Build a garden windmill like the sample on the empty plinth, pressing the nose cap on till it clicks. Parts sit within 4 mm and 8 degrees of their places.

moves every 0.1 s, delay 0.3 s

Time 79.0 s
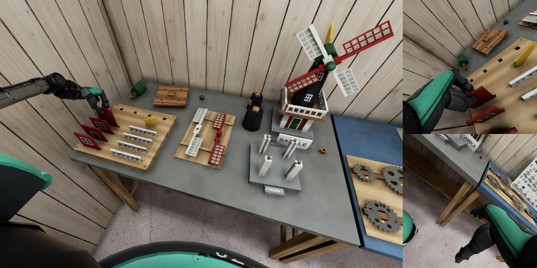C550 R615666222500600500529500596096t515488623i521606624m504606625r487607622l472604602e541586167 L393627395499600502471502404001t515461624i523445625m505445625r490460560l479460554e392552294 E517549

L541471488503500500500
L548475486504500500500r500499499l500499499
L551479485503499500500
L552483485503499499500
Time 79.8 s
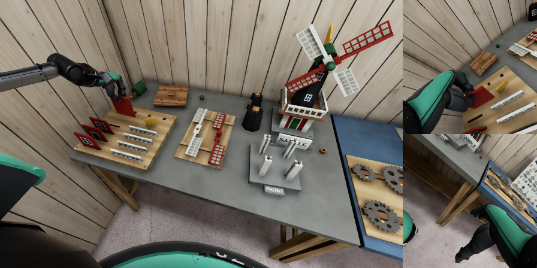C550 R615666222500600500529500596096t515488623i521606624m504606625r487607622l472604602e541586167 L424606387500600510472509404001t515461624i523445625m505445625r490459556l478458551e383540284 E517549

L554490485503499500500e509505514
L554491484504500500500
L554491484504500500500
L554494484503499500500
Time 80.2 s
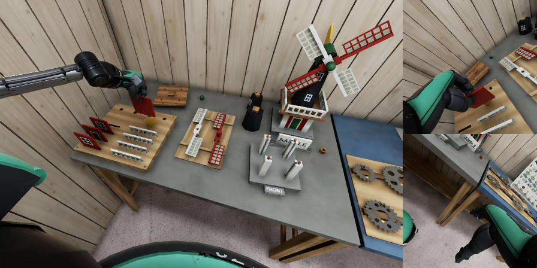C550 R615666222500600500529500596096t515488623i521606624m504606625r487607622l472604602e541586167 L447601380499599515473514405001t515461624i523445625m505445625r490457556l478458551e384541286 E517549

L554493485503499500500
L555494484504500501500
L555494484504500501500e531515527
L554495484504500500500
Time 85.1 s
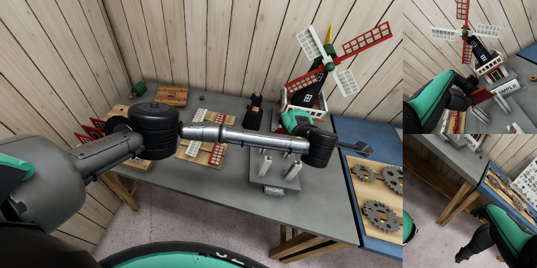C550 R615666223500600500529500596096t515488623i521606624m504606625r487607622l472604602e541587167 L571608346509593536482537409001t514461624i525446625m506445625r490457556l478458551e477566309 E517549

L501505514488500503500
Lt504480491i497509495
hold
hold
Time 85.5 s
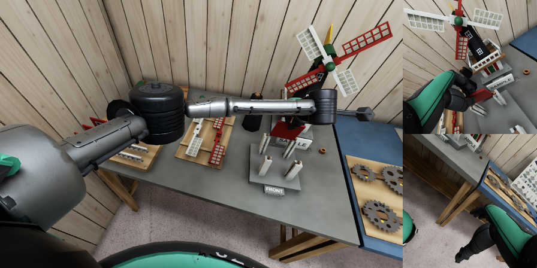C550 R615666223500600500529500596096t515488623i521606624m504606625r487607622l472604602e541587167 L573607352505599512481513403001t514462624i524447625m506445624r490457556l478458551e481556312 E517549

hold
hold
L500501501
hold
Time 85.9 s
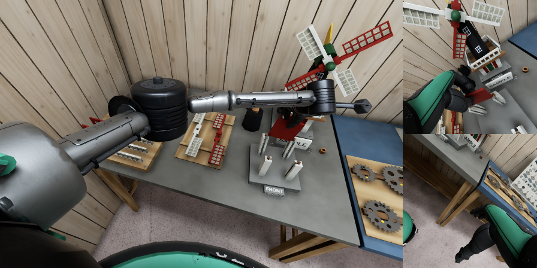C550 R615666222500600500529500596096t515488623i521606624m504606625r487607622l472604602e541587167 L573607353503600505480505402001t513461624i524447625m506444625r490457556l478458551e481555311 E517549

Lt505481493i497511496
L499498500
L499494500
L500492500
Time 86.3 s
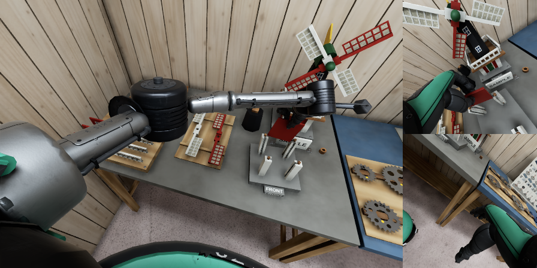C550 R615666222500600500529500596096t515488623i521606624m504606625r487607622l472604602e541587167 L573608354503600505480505402001t513461623i524446625m506444625r490457556l478458551e482555311 E517549

L500492499502500500500
L501495496504499500500
L501497494505498500500t506481492m500509496
L501499492506498499500
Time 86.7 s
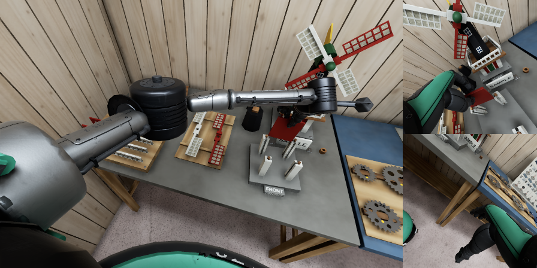C550 R615666222500600500529500596096t515488623i521606624m504606625r487607622l472604602e541587167 L572606353503600505481505402001t513461624i524446625m506444625r490457556l478458551e481554311 E517549

L500500492507499499500
L500501492508498500500
L500501493508498500500
L501501492507498500500
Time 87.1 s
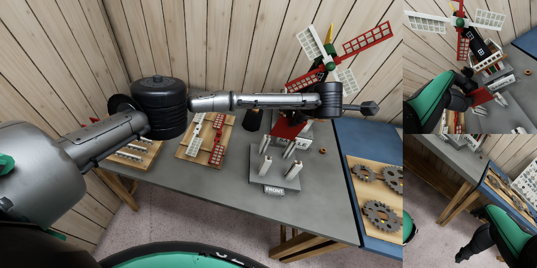C550 R615666222500600500529500596096t515488623i521606624m504606625r487607622l472604602e541587167 L573604352504599512483512402001t514461624i524446625m506444625r490457556l478458551e481554311 E517549

L500500493507498500500
L500501492508498500500
L501501492508498500500
L501501493507498500500
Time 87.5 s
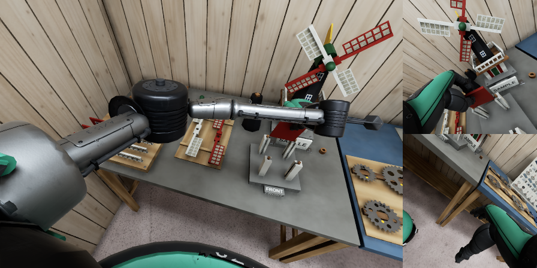C550 R615666222500600500529500596096t515488623i521606624m504606625r487607622l472604602e541587167 L573605349503597523485523404001t514461624i524446625m507444625r490457556l478458551e482555311 E517549

L501500494506499500500e503508495
L500500496504499500500t507481493i497512495e501509496
hold
hold
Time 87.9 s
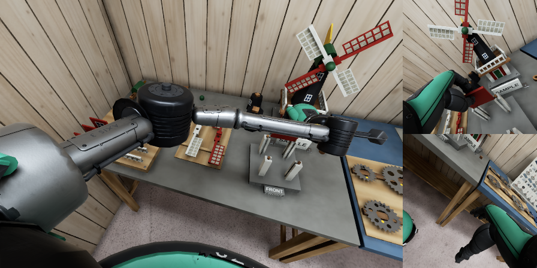C550 R615666222500600500529500596096t515488623i521606624m504606625r487607622l472604602e541587167 L573605346503594533488533407001t514461624i524446625m507444625r490457556l478458551e484556309 E517549

hold
hold
L500500499502501500500
L499500499503502501500
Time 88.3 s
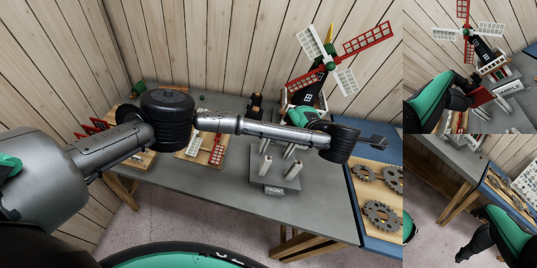C550 R615666222500600500529500596096t515488623i521606624m504606625r487607622l472604602e541586167 L573605345502593537489537408001t515461624i523446625m507445625r490457556l478458551e484558308 E517549

L499500500503503501500
L499500500503504501500e495505500
L499500500504504501500
L500500499504503500500e496507499
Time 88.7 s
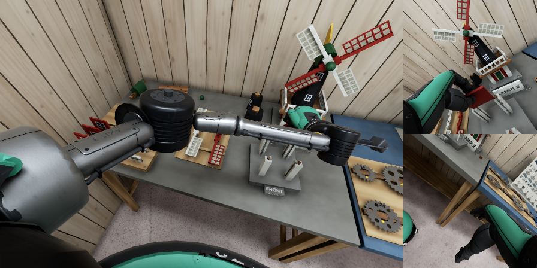C550 R615666222500600500529500596096t515488623i521606624m504606625r487607622l472604602e541586167 L573605345502592539487539409001t515461624i523446625m507445625r490457556l478458551e484558308 E517549

L500500500503503500500
L500500500503502501500
hold
L500500499
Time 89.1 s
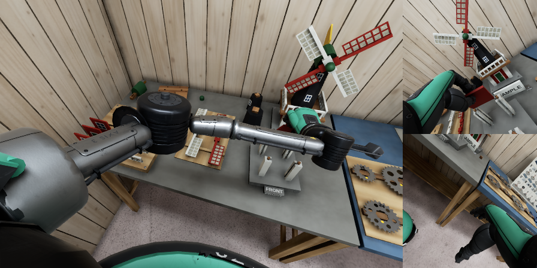C550 R615666222500600500529500596096t515488623i521606624m504606625r487607622l472604602e541587167 L573605345503590543482543411001t515461624i523446625m507445625r490457556l478458551e482561308 E517549

hold
hold
L499501500500501500500
L499503500e496507499
L500503500e496509497
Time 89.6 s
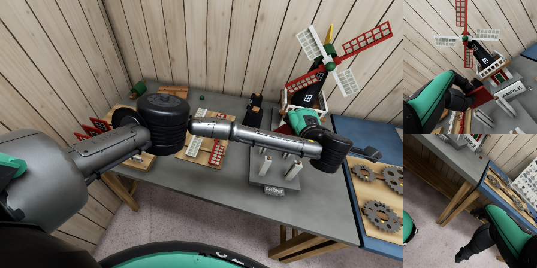C550 R615666222500600500529500596096t515488623i521606624m504606625r487607622l472604602e541587167 L573605345503589546480545413001t515461624i523446625m507445625r490457556l478458551e481561308 E517549

L500503500e498509496
L500503500
L500505499
L501503499500502500500
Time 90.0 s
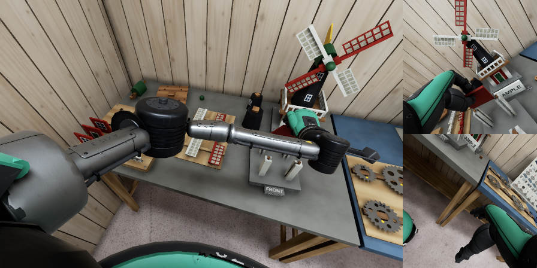C550 R615666222500600500529500596096t515488623i521606624m504606625r487607622l472604602e541587167 L573606345504589546479545413001t515461624i523446625m507445625r490457556l478458551e481563308 E517549

L501501498500503501500
L502500499
L503501499500502499500
L499501500499501495500
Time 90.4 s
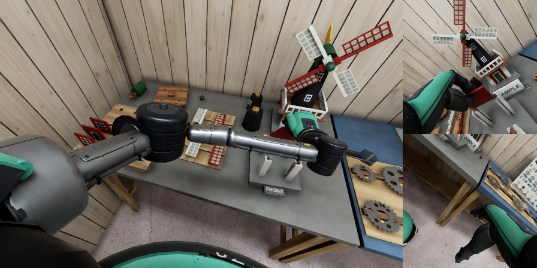C550 R615666222500600500529500596096t515488623i521606624m504606625r487607622l472604602e541587167 L573608345504589546478545414001t515461624i523446625m507445625r490457556l478458551e480565307 E517549

L494503501498500492500
L492503502498500491500
L492503502498500491500
L495502501499498494500
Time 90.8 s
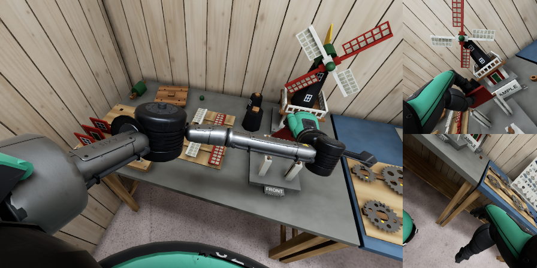C550 R615666222500600500529500596096t515488623i521606624m504606625r487607622l472604602e541587167 L573608345507589545477546414001t515461624i523446625m507445625r490457556l478458551e479565308 E517549

L498501500498497497500
L501499504493498501500
L502497510487499503500
L502497515483499503500e505487505
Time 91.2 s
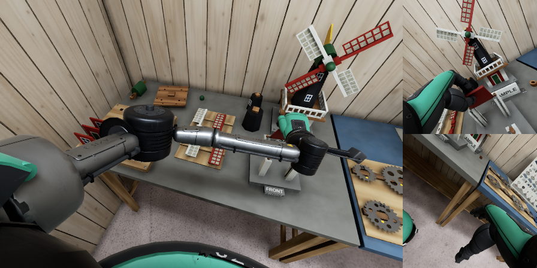C550 R615666222500600500529500596096t515488623i521606624m504606625r487607622l472604602e541587167 L571609345517589543483546413001t515461624i523446625m507445625r490457556l478458551e474568309 E517549

L502498517480500504500e507482506
L502500519480500504500e509478506
L502503518481500504500e512477504
L501504512488500503500e508485502
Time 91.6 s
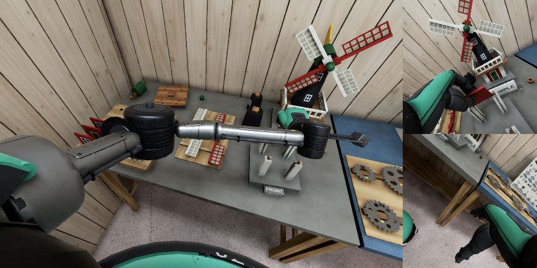C550 R615666223500600500529500596096t515488623i521606624m504606625r487607622l472604602e541587167 L571609348514595529485531406001t515461624i523446625m507445625r490457556l478458551e475566310 E517549

hold
hold
hold
L500498500
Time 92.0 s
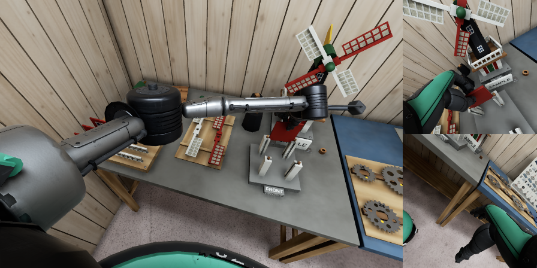C550 R615666222500600500529500596096t515488623i521606624m504606625r487607622l472604602e541587167 L572609354509599504484506401001t516461624i523446625m507445625r490457556l478458551e479558311 E517549

hold
L500504501499500500500
L500511503497499501500e504499498
L500519503496499501500t504480492e506502496
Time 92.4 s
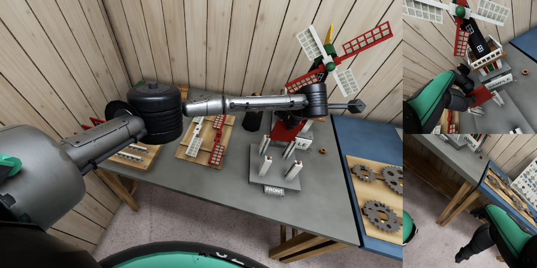C550 R615666222500600500529500596096t515488623i521606624m504606625r487607622l472604602e541587167 L572609354509599504484505401001t516461624i523446625m507445625r490457556l478458551e479557312 E517549

L500524501498501500500e504506496
L500529499
L500530499500502500500
L500529499
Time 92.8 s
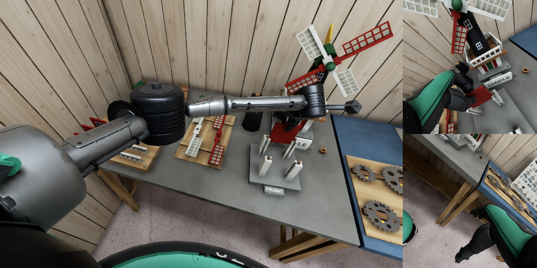C550 R615666222500600500529500596096t515488623i521606624m504606625r487607622l472604602e541587167 L572613354508600501484502401001t516461624i523446625m507445625r490457556l478458551e481557310 E517549

L499524500
L500517500501501500500
L500513500
L500508499
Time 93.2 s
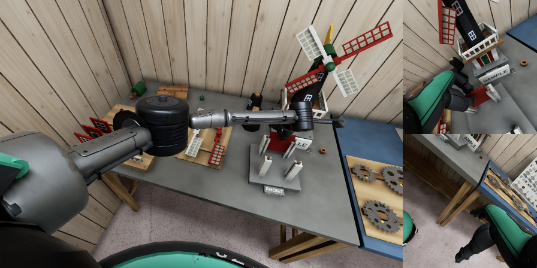C550 R615666222500600500529500596096t515488623i521606624m504606625r487607622l472604602e541587167 L572626354508600500482501402001t516461624i523446625m507445625r490457556l478458551e482562308 E517549

L499504500
hold
hold
hold
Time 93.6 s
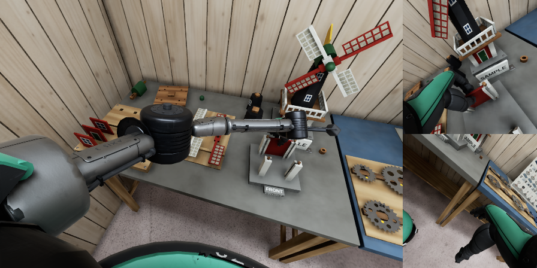C550 R615666222500600500529500596096t515488623i521606624m504606625r487607622l472604602e541587167 L572632354508600500481502402001t516461624i523446625m507445625r490457556l478458551e483565306 E517549

Lt502490497i499506498m499504498
Lt501500500i500501500m500501500
Lt500501500i500499500m500499500
Lt500501500i500498500m500498500
Lt500501500i500498500m500497500
Lt500502500i500497500m500497500
Lt500506500i500494500m500494500r500501504l501502502
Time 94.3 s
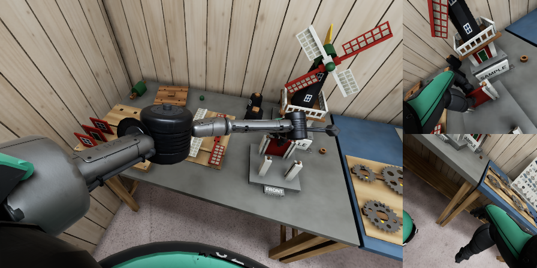C550 R615666222500600500529500596096t515488623i521606624m504606625r487607622l472604602e541587167 L572632354508600500481502402004t515463625i523444626m507444625r490457556l478458551e483565306 E517549

Li500494500l500501503
Lr500502507l501502505
Ll500501504
Lr500499503
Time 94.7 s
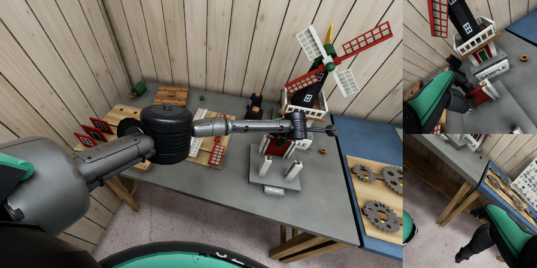C550 R615666222500600500529500596096t515488623i521606624m504606625r487607622l472604602e541587167 L572632354508600500481502402013t515467625i523440626m506439625r490458558l478459552e483565306 E517549

Lr500500502l500500502
L499494500t500497499i500502499m500501499r500501503l501501503
L499484500t500491498i500505499m500503499r500501501l501500501
L497475500t500493498i500504499
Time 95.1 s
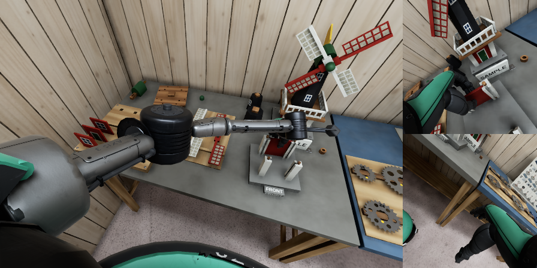C550 R615666222500600500529500596096t515488623i521606624m504606625r487607622l472604602e541587167 L572632354508600500481502402018t515469625i523437626m506437625r490459563l478460557e483565306 E517549

L496471500t500498500i500501500m500501500r501500500l501500500e489487512
L489470502t500505501i500497501m500498501r500500501l500500501
L479471503t500507502i500496501
L467475506l500500501
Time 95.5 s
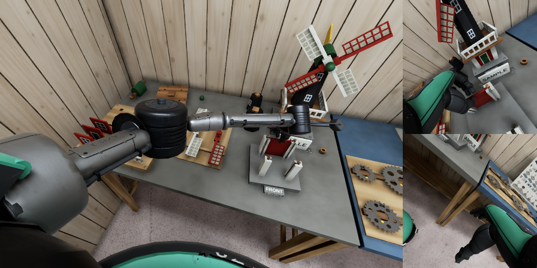C550 R615666222500600500529500596096t515488623i521606624m504606625r487607622l472604602e541587167 L571626354508600500481502402008t515463623i523441625m506439624r490460565l479461558e481563308 E517549

L457479508499501501500m500499500
L450484509e449493515
L446487509499501501500e447493511
L445491509499501501500e446494506
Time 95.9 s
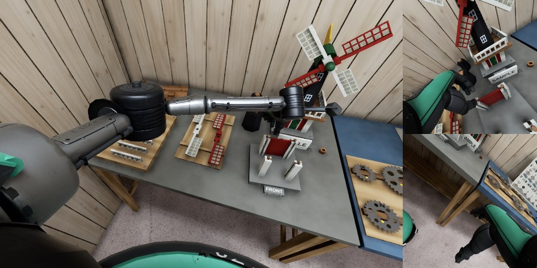C550 R615666222500600500529500596096t515488623i521606624m504606625r487607622l472604602e541587167 L561613356508600501481502402017t515469625i523437626m506437625r490460566l479461559e470559315 E517549

L446493509500501501500e447495501
L445496509500501501500e448496497
L445498509499502501500e449494494
L445499510e451492491
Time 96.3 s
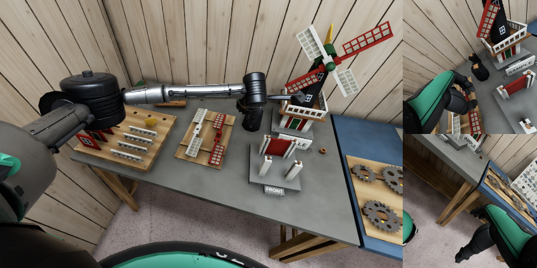C550 R615666222500600500529500596096t515488623i521606624m504606625r487607622l472604602e541587167 L539608359507600500480502402018t515469625i523437626m506437625r490460566l479461560e448556319 E517549

L445499510500501501500
L445499510500501501500
L446501509
L446502509499501501500
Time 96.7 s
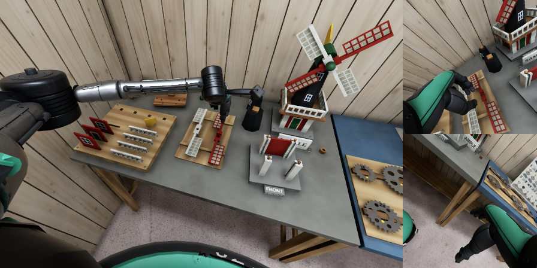C550 R615666222500600500529500596096t515488623i521606624m504606625r487607622l472604602e541587167 L519607363507600500478502402018t515469625i523437626m506437625r490460566l479461560e427554317 E517549

L446502509500501502500e463488478
L445503509e466486477
L446504509500501501500
L446505509
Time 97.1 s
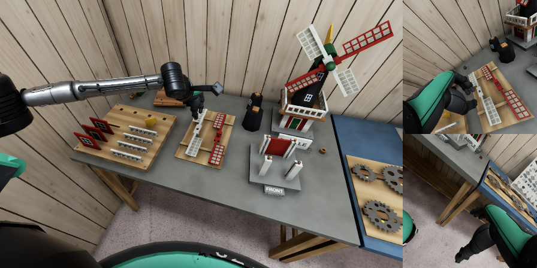C550 R615666222500600500529500596096t515488623i521606624m504606625r487607622l472604602e541587167 L493607367505600500476502403018t515469625i523437626m506437625r490460566l479461560e408551309 E517549

L446505510500501501500
L446505510500501501500
L446505509
L446506509500501500500
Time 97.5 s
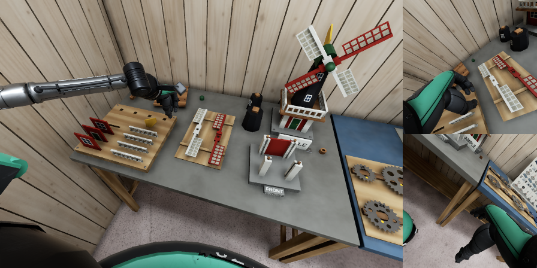C550 R615666222500600500529500596096t515488623i521606624m504606625r487607622l472604602e541587167 L469609371504600501475502403018t515469625i523437626m506437625r490460566l479461560e395546299 E517549

L446507509500501501500
L446507509500501501500
L446508509500501501500
L446509510
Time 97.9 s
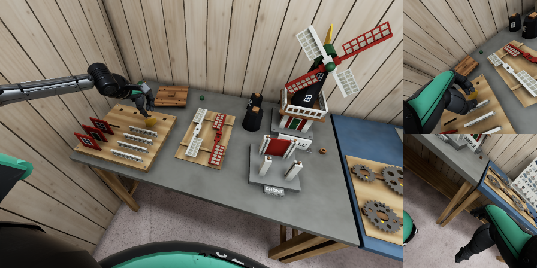C550 R615666222500600500529500596096t515488623i521606624m504606625r487607622l472604602e541587167 L449611375503600501474502403018t515469625i523437626m506437625r490460566l479461560e386542289 E517549

L447510510500501501500
L447511509
L447512509500501501500
L448514509500501501500
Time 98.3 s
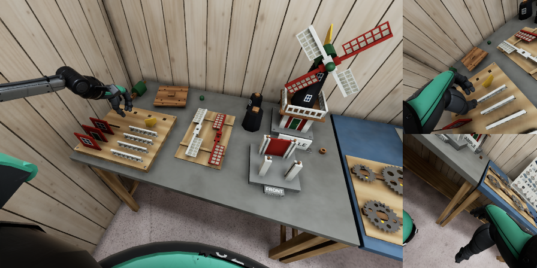C550 R615666222500600500529500596096t515488623i521606624m504606625r487607622l472604602e541587167 L423615379502600501473502404018t515469625i523437626m506437625r490460566l479461560e383540283 E517549

L451516508
L459519507501501501500
L470521505
L483521503
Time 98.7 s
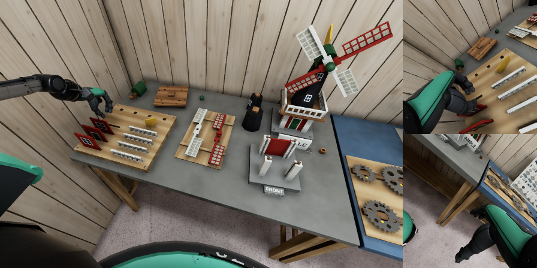C550 R615666222500600500529500596096t515488623i521606624m504606625r487607622l472604602e541587167 L401621383501600501472501404018t515469625i523437626m506437625r490460566l479461560e382540283 E517549

L493520501
L499515500e504504506
L500508500
hold
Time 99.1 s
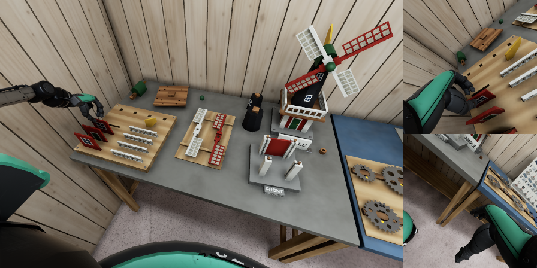C550 R615666222500600500529500596096t515488623i521606624m504606625r487607622l472604602e541587167 L390630385500600502471502404018t515469625i523437626m506437625r490460566l479461560e385545286 E517549

hold
hold
L501503500
L501506499t500495500i500504500m500503500
Lt500493500i500506500m500505500
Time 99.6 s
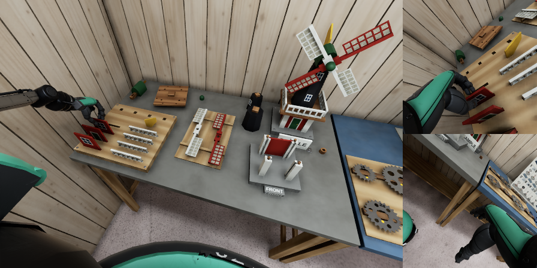C550 R615666222500600500529500596096t515488623i521606624m504606625r487607622l472604602e541587167 L389632385499600502471502404018t515469625i523437626m506437625r490460566l479461560e386546288 E517549

L500501500t500493499i500506499m500505500
Lt500494499i500506499m500505500
L500500500t500495500i500505500m500505500
Lt500501500i500501500m500505500
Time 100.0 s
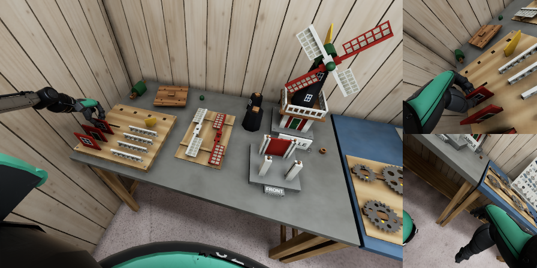C550 R615666222500600500529500596096t515488623i521606624m504606625r487607622l472604602e541587167 L389634385499600502471502404009t515465625i523441626m506440625r490460566l479461560e386546288 E517549

Lt500496498i500501499m500502499
Lt501487495i499504498m499504497r500500498l500500498
Lt502478491i498508496m499507495r500500497
Li498509496m499508495l501500497
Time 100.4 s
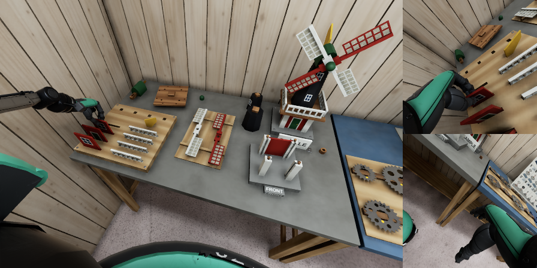C550 R615666222500600500529500596096t515488623i521606624m504606625r487607622l472604602e541587167 L389634385499600502471502404004t515463625i524445626m507444626r490460566l479461560e386546288 E517549

L500498500i498510496m500509496r500500497
L500491500r500500497l501499497
L500483500
L500477500r500500497l500500498
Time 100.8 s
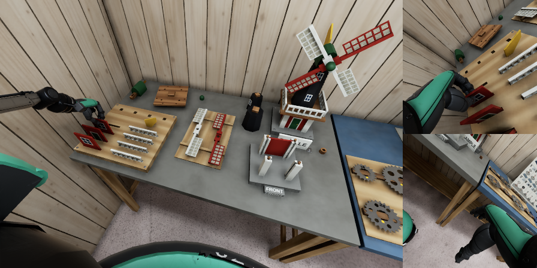C550 R615666222500600500529500596096t515488623i521606624m504606625r487607622l472604602e541587167 L389634385499600502471502404001t515460624i523445625m506444625r490460563l479461557e387546288 E517549

L502474499500501500500l500500498
L509470497500503499500r500499497l500500498
L519467495501505498500
L531468492502509498500r500499498l500499498
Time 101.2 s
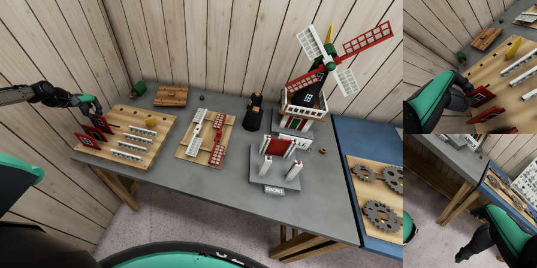C550 R615666222500600500529500596096t515488623i521606624m504606625r487607622l472604602e541587167 L390627385499600502471502404001t515460624i524445625m507444625r490460560l479460554e385544286 E517549

L542470489503512497500
L548474487503514497500
L550478487503515497500m498509495r500499499l500499499
L552482486503515496500
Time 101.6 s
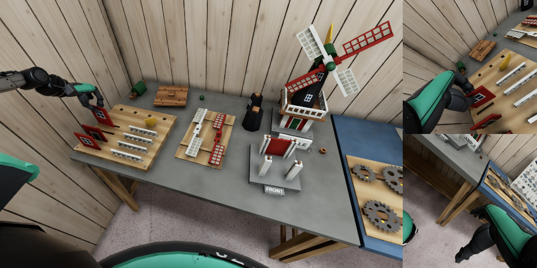C550 R615666222500600500529500596096t515488623i521606624m504606625r487607622l472604602e541587167 L399614382502600504461505408001t515460624i524445625m507444625r490459557l478460552e382539281 E517549

L553484486503515496500
L553486486503515496500
L553487486504515496500
L554489486504515496500
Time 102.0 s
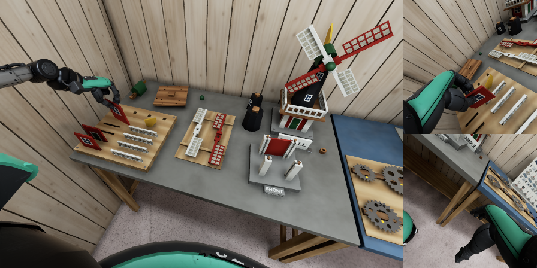C550 R615666222500600500529500596096t515488623i521606624m504606625r487607622l472604602e541587167 L418606377507599508446510417001t515460624i524445625m506445625r490458556l478458551e380536277 E517549

L554490486503515496500
L554491486503515497500
L554492486504515497500
L554492486504515496500e509505518
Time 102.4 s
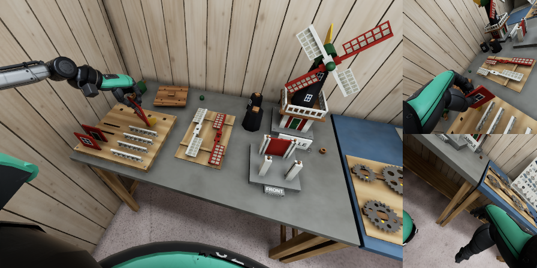C550 R615666222500600500529500596096t515488623i521606624m504606625r487607622l472604602e541587167 L444600371514598512428518433001t515460624i524445625m506445625r490458556l478458551e380536279 E517549

L554493486503515496500
L554493486503515496500
L554496485503515497500
L554496486504514497500
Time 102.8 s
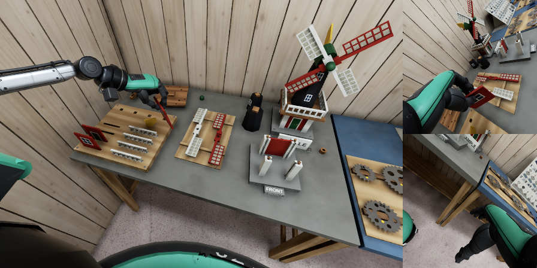C550 R615666222500600500529500596096t515488623i521606624m504606625r487607622l472604602e541587167 L467596365521597513416525452001t515460624i524445625m506445625r490458556l478458551e383539285 E517549

L554496486504514496500
L554497486504515496500
L554497486504515496500
L554498486504515496500e530510525
